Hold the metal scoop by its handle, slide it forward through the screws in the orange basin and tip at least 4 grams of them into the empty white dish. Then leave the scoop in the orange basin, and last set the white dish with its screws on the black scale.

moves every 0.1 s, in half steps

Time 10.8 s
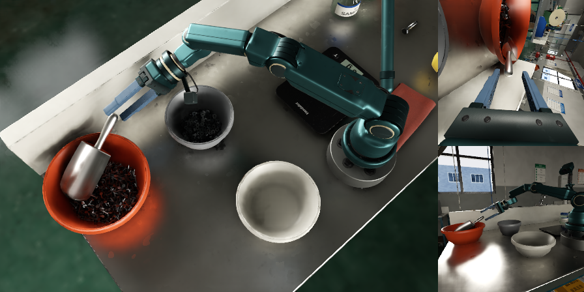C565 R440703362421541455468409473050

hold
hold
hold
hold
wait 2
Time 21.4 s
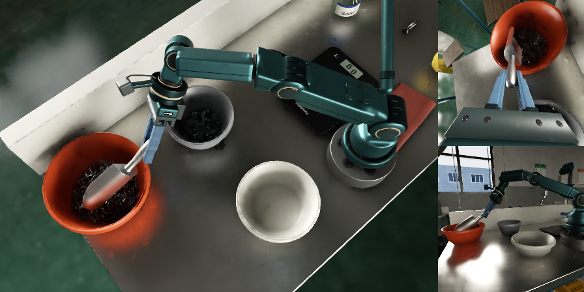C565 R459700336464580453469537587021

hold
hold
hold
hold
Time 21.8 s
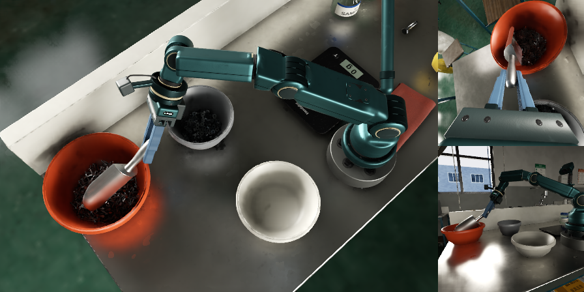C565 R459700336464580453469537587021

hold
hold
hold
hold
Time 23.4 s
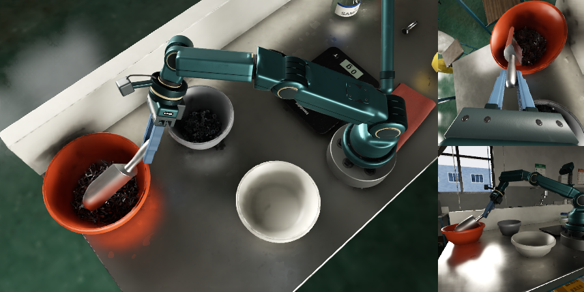C565 R459700336464580453469537587021

hold
hold
hold
hold
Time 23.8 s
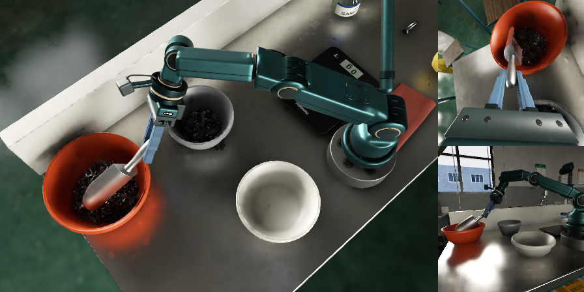C565 R459700336464580453469537587021

hold
hold
hold
hold
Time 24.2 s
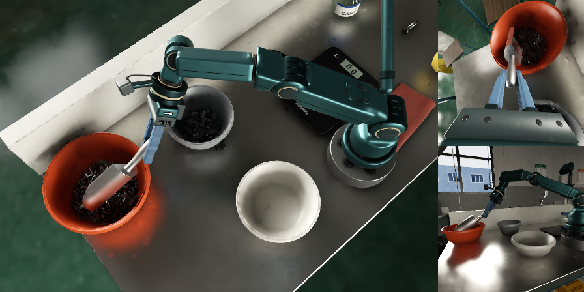C565 R459700336464580453469537587021

R501504492492506496500
R502510483485512491500
R500520474476522486500
R497526470472530484500
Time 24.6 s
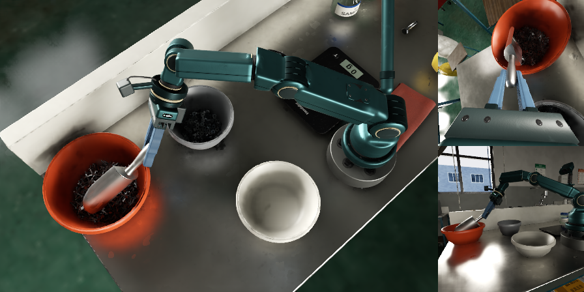C565 R460701334464579450473542587021

R488528479475532487500
R481526492481528492500
R478522507490520497500
R474518515497516502500
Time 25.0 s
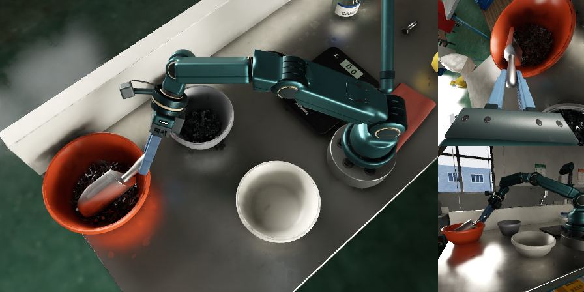C565 R457706331460573445490556582021

R474514525501512504500
R475512533502512503500
R480510539504510502500
R485512540504510499500
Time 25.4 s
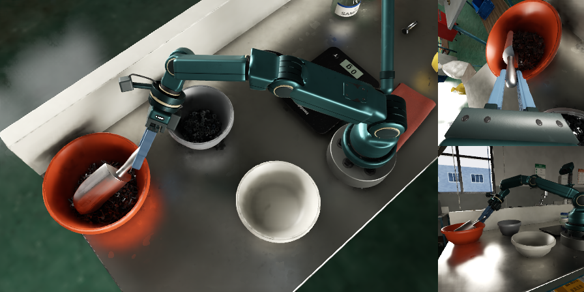C565 R453707335455571446493557582022

R488510543504508499500
R489510544504508499500
R490510543
R491510537
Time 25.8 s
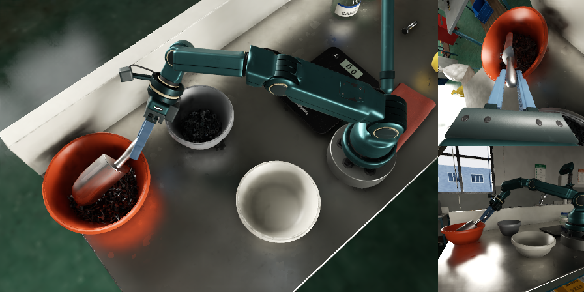C565 R451707341452570446494558581022

R494508528
hold
hold
hold
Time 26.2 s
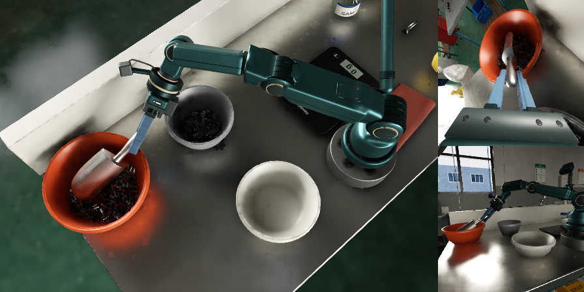C565 R451707344452569446494559581022

R501508507
hold
hold
R501506507508504497500
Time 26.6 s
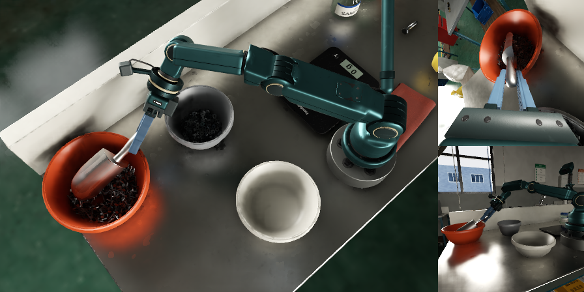C565 R451708344452569446494559581022

hold
hold
hold
hold
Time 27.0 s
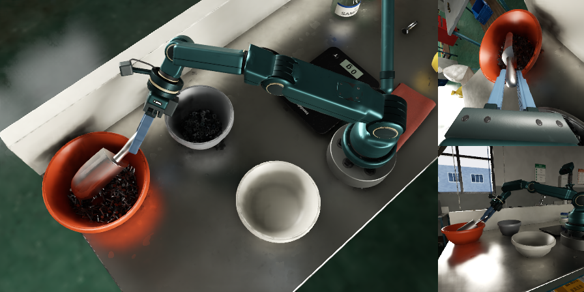C565 R451708344452569446494558581022

hold
hold
hold
hold
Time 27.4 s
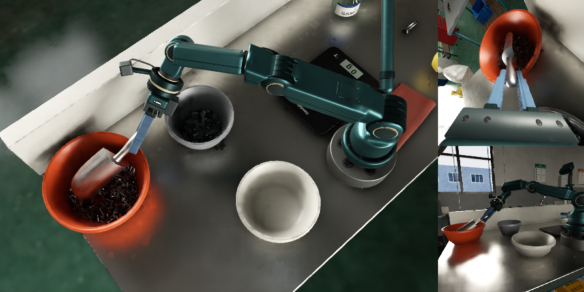C565 R451708344452569447494558581022

hold
hold
hold
hold
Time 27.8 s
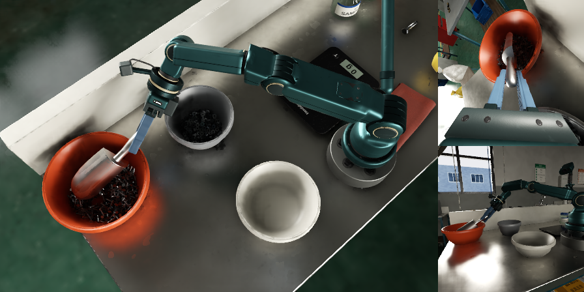C565 R451708344452569447494558581022

hold
hold
hold
hold
hold
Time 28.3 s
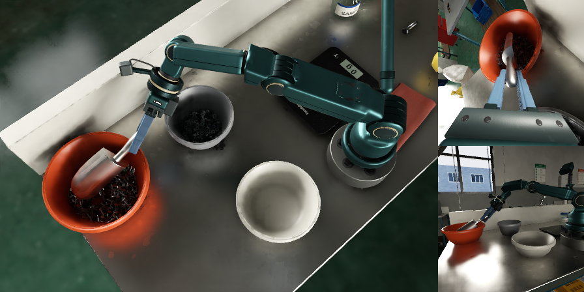C565 R451708344452569447494558581022

hold
hold
hold
hold
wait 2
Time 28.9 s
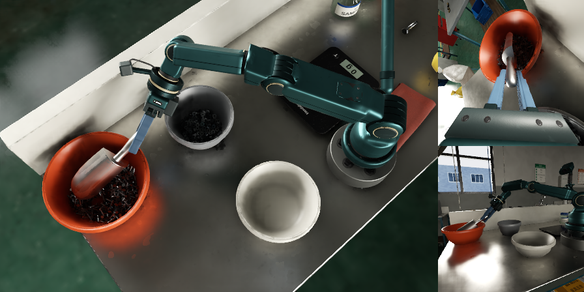C565 R451708344452569447494558581022

hold
hold
hold
hold
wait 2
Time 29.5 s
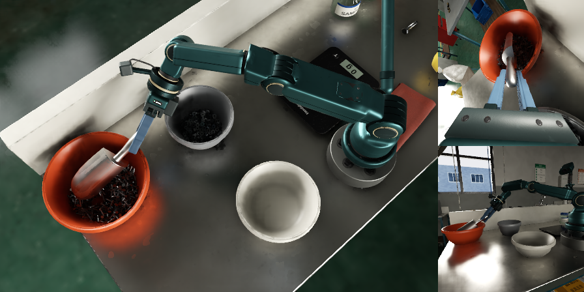C565 R451708344452569447494558581022

hold
hold
hold
hold
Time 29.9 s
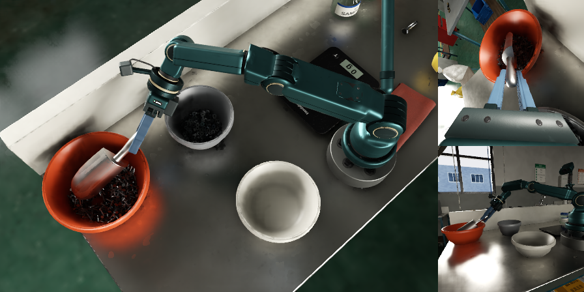C565 R451708344452569447494558581022

hold
hold
hold
hold
hold
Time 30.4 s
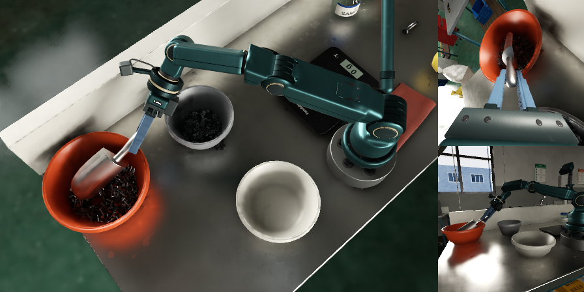C565 R451708344452569447494558581022

hold
hold
hold
hold
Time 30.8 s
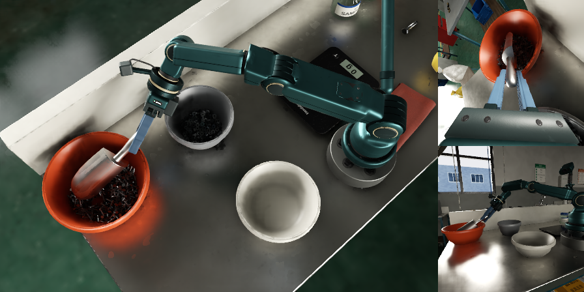C565 R451708344452569447494558581022

R497506502514500502500
R494506499522496506500
R489506496534490511500
R487506493542484518500
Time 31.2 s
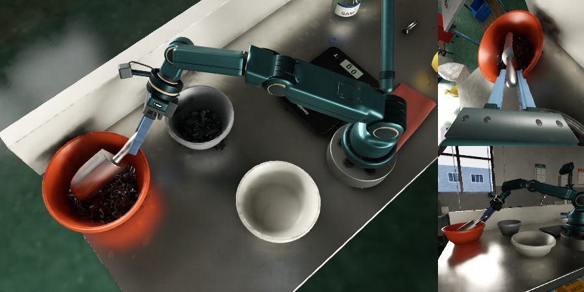C565 R450707343451571450490553584022

R488506494547480521500
R490508497548476523500
R497510502547472521500
R499510508547470521500
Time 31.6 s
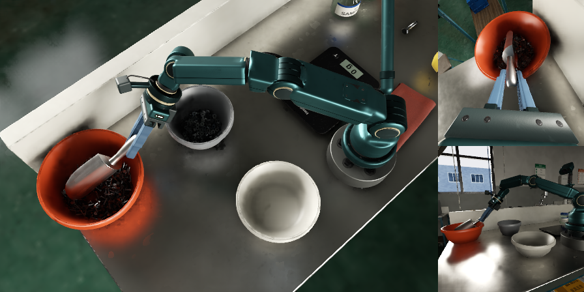C565 R448708342447575461473529592022

R503508513544468521500
R504506515544468521500
R502504516544468521500
R502502516543468522500
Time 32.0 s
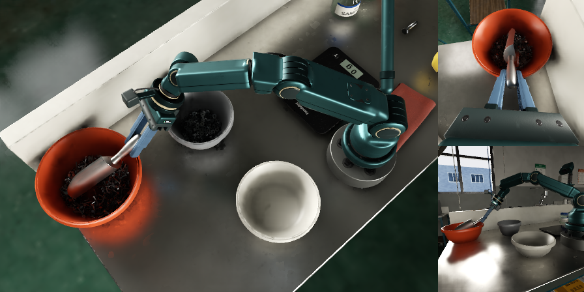C565 R449709344445577469454503589021

R501502514540468522500
R501500512538468523500
R501498504535468526500
R503496500532470528500
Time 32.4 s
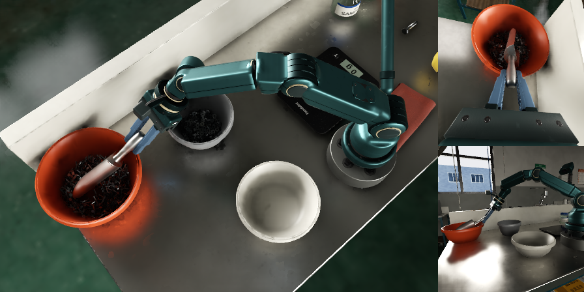C565 R449709346440576475440477576021

R506494498525474532500
R511496501517480532500
R513500510512484529500
R513506520510486525500
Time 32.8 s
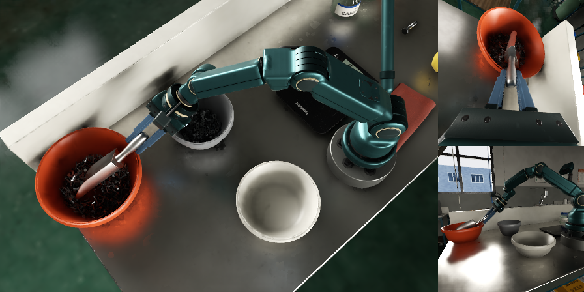C565 R451709346431568476436458565020

R507506525507482522500
R501502527506474523500
R494490522504468528500
R491478517500464536500
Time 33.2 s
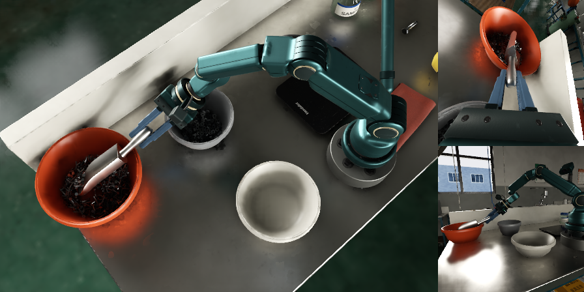C565 R451710350426560469435448555020

R491468512496464541500
R495462509494464548500
R499452511492468552500
R501448514493474553500
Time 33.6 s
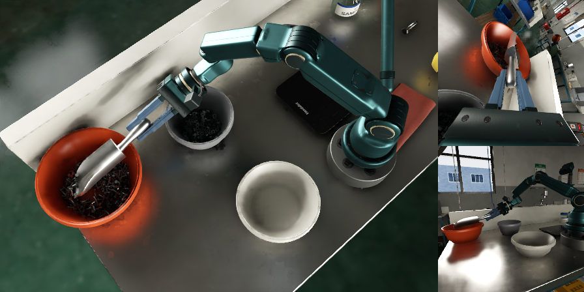C565 R451704352422540452439434543020

R504450518494482548500
R504458518495490539500
R503474513497494525500
hold
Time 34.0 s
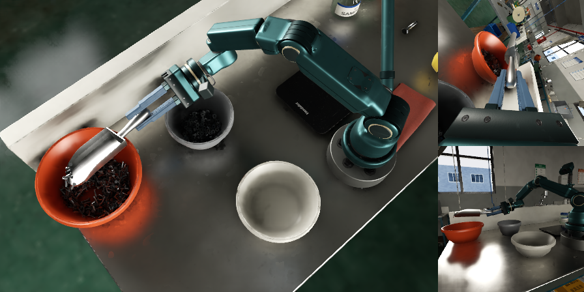C565 R451697354419520444453422541020

hold
hold
hold
hold
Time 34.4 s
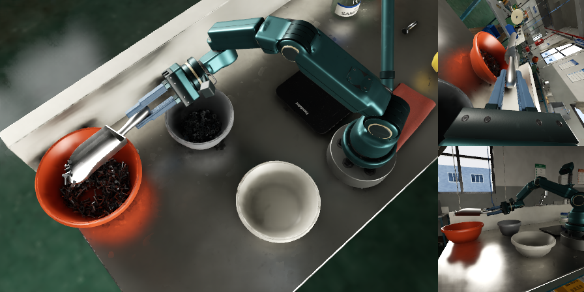C565 R451697355419519444454421541020

hold
R505494496503494508500
R512488493510488515500
R524478492517480525500
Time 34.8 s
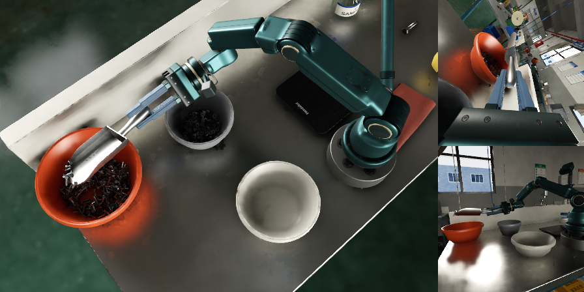C565 R452696354420517442455419538020

R537472489520472532500
R556472487519464531500
R572480485513460526500
R587488485505458513500
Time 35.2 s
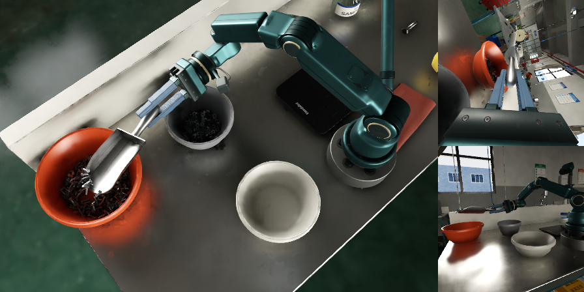C565 R460692352429512430464409521020

R596494486499458506500
R603498488497460500500
R607502490495460497500
R606504493495462497500
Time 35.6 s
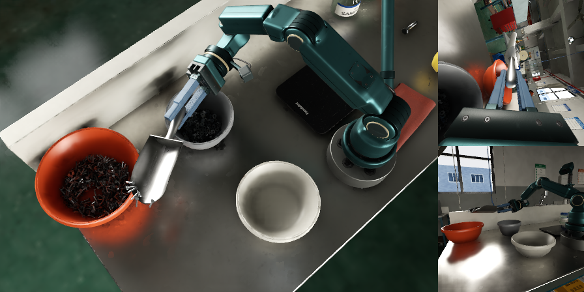C565 R475692350447511416462409513020

R608506495496462498500
R606508496499462498500
R606512496503460498500
R600518498509458495500
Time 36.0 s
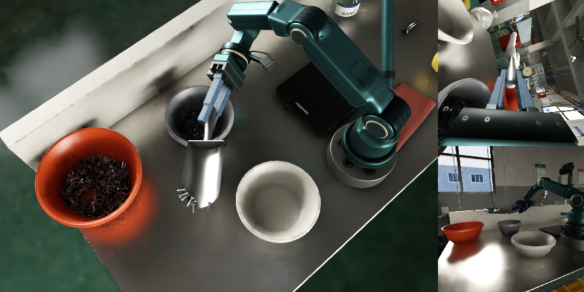C565 R492693349466511407459409505020

R593522499518458494500
R577526501530460489500
R562526502539462485500
R542522502547466479500
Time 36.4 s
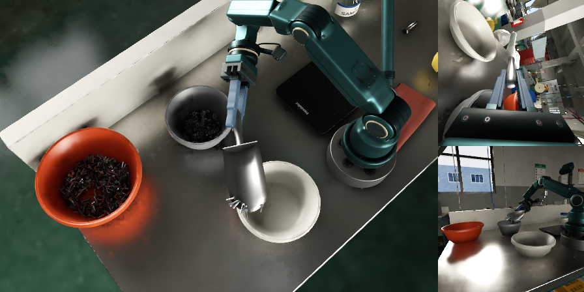C565 R506697349489525404456412482020

R527518502550472473500
R514512502555480470500
R506508501557486468500
R502502499557494466500
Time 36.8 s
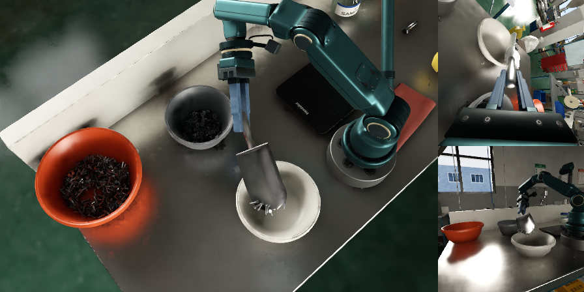C565 R509699349508553416447431451020

R500498497556502464500
R501494494553510464500
R501492494553516464500
R505490493554522463500
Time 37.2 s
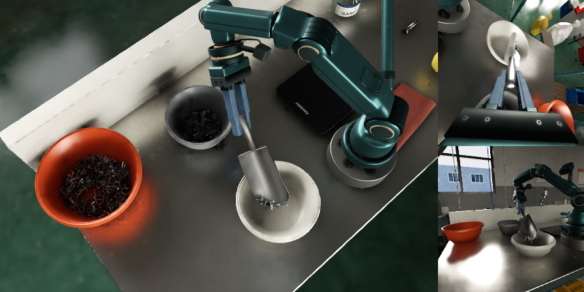C565 R510699348519574436434461435020

R509488493555528460500
R518484491556538458500
R524482492555544457500
R527482492555548460500
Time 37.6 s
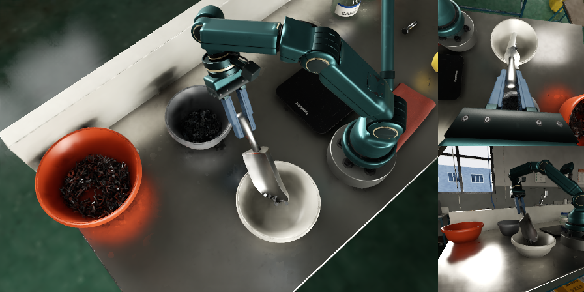C565 R512697347528586457418498443020

R528482493550548463500
R523484494541540471500
R518488496530530479500
hold
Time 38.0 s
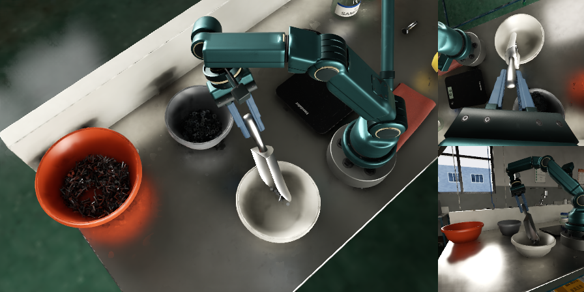C565 R516694346536589471409525466020

R504496499508508494500
hold
hold
hold
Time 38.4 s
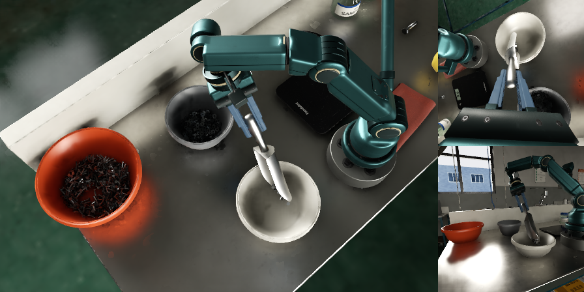C565 R516694346537589473409529470020

hold
hold
R499506486497498500500
R498512468494496499500
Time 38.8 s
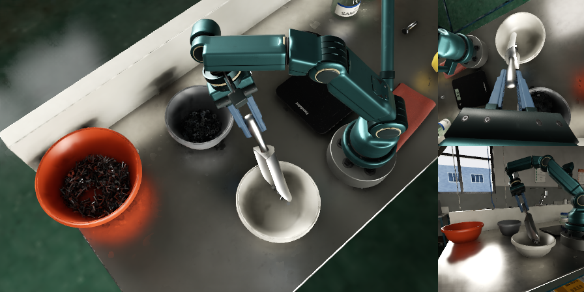C565 R516694346537589473409529470020

R497524447489496499500
R496532437486494498500
R498536446484494500500
R499536463486492501500
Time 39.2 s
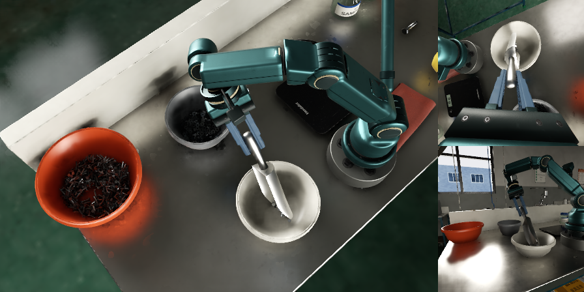C565 R515698337538587469410527465020

R499532483487492503500
R499526496488492501500
R499520506488486507500
R497516510484476512500
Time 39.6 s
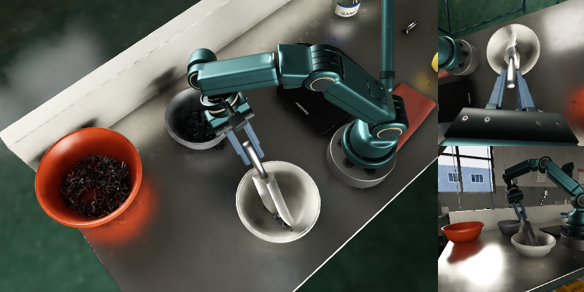C565 R515703335539585464412523459020

R495512509482464522500
R493508508478454527500
R492504506476448534500
R490502503474444535500
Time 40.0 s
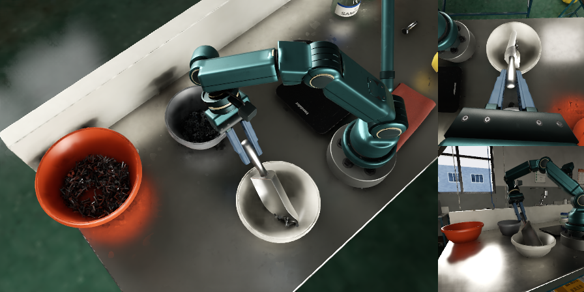C565 R514704336535586462422505438020

R488500501474444538500
R488498501473446537500
R491496502471448538500
R491494502470450539500
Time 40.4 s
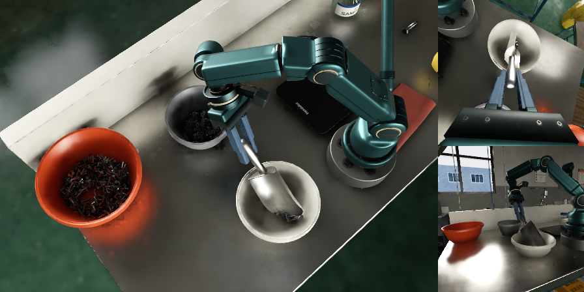C565 R513704337529586459445480419020

R491494502471452538500
R492492503477460533500
R498494504494484512500
R504498505514512492500
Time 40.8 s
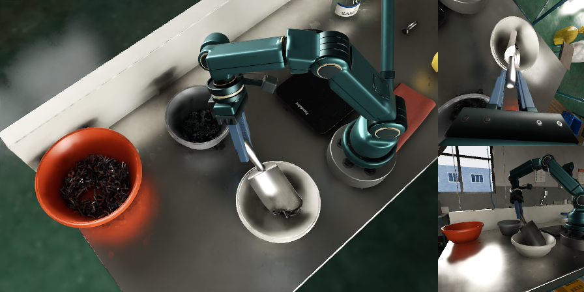C565 R512703337523586454470461413020

R507500505529534475500
R508500507537546469500
R508500507539550469500
R508498507539552469500
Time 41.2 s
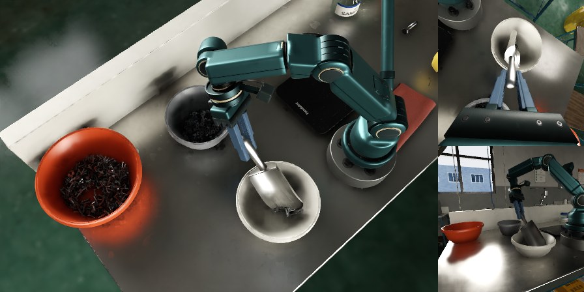C565 R513703338528589463447482417020

R506498508539552472500
R506496508536554472500
R507496509536556472500
R509494508535556473500
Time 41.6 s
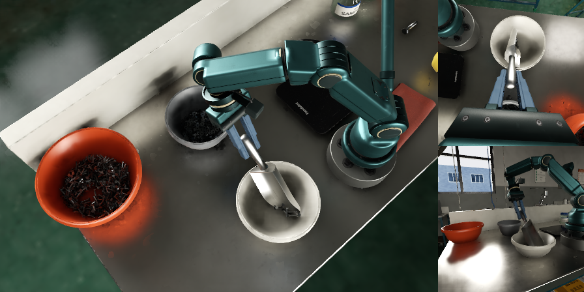C565 R514702339533590472424508436020

R512490509533556474500
R513486507529554475500
R515474506523548477500
R517464502514542482500
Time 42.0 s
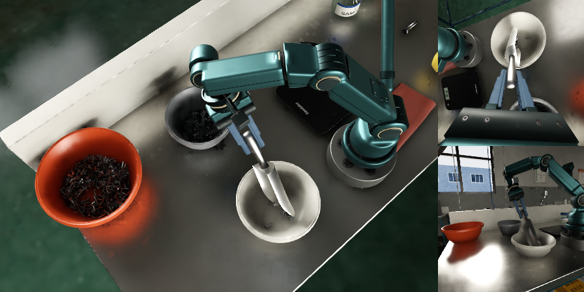C565 R516700340538589476411529464020

R517458502507532487500
R514458502504524489500
R508470501502514493500
hold
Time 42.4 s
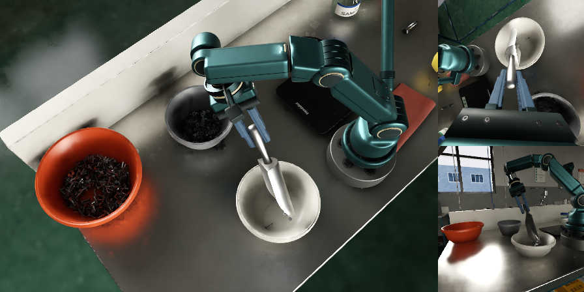C565 R518694341540588473409536480020

R503494500
hold
hold
hold
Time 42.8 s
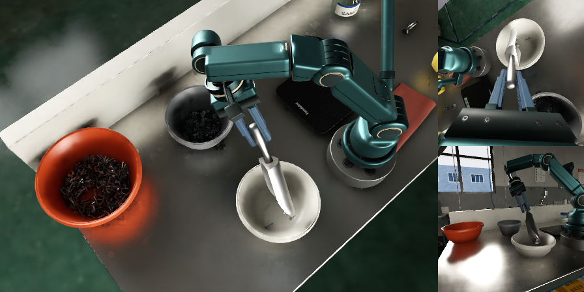C565 R518693341540587473409536481020

R503500500500508497500
R505500503504520492500
R509502508508542484500
R514504512512560476500
